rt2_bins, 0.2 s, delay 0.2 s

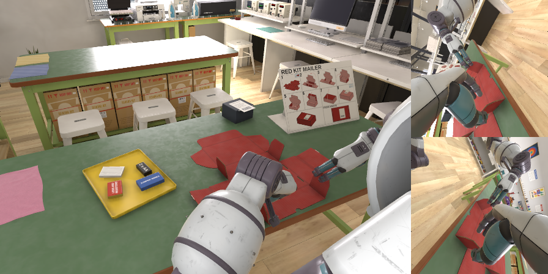R 493 -217 93, 51 0 -86, 2 100 1, 45, tips 22 25 153, 30 90 155, 6 91 154. L 504 38 94, 49 -2 -87, 2 100 -1, 43, tips 22 -27 153, 30 -88 155, 6 -92 154. Base. Camera 54 486 685, 75 -41 -53, -48 -88 -1

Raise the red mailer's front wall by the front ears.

0 134 127 118 127 117 128 175 128 130 128 128 126 128 128 127 128 133 128 118 128 116 128 180 128 125 128 128 129 128 128 129 128 128 128 128
